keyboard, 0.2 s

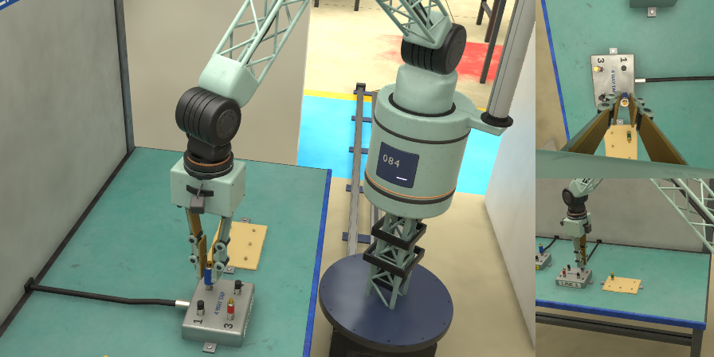R -79 794 925, 0 100 0, -95 0 32, 19. Base. Camera 1771, 3 53 85, 100 -5 0

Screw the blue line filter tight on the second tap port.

> e17 x19
